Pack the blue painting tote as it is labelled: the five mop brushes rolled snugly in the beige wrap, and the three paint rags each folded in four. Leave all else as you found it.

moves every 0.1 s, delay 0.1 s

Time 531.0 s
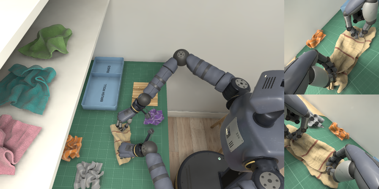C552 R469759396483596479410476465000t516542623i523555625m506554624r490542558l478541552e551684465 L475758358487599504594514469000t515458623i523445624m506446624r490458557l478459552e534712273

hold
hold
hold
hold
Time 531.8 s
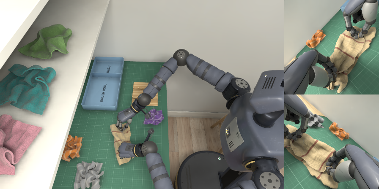C552 R469759396483596479410476465000t516542623i523555625m506554624r490542558l478541552e551684465 L475758358487599504594514469000t515458623i523445624m506446624r490458557l478459552e534712273

R498500500 L498500500
R497500500 L497500500
R496500499 L496500500
R496500499 L496500500
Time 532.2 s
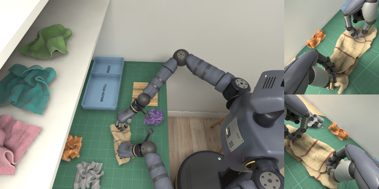C552 R468759396483596479410476465000t516542623i523555625m506554624r490542558l478541552e551683465 L474758358487599504594514469000t515458623i523445624m506446624r490458557l478459552e534712273

R496500499 L496500500
R496500500 L496501499
R496501500 L496501499
R496501499 L497501499
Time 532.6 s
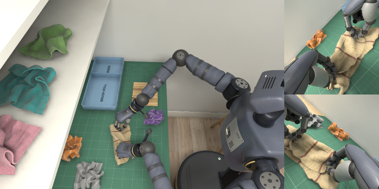C552 R467758396483596479410476465000t516542623i523555625m506554624r490542558l478541552e550683464 L472758358487599504594514469000t515458623i523445624m506446624r490458557l478459552e534712273

R495501499 L496501499
R495500500 L496501500
R495500500 L496501500
R496501499 L496501499
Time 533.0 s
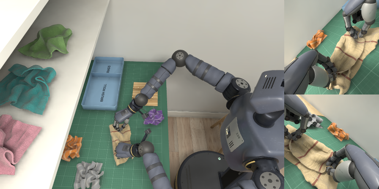C552 R465758396483596479410476465000t516542623i523555625m506554624r490542558l478541552e549682462 L471758358487599504594514468000t515458623i523446624m506446624r490458557l478459552e533712274

Re498495496 L497501499
R499501500
hold
hold
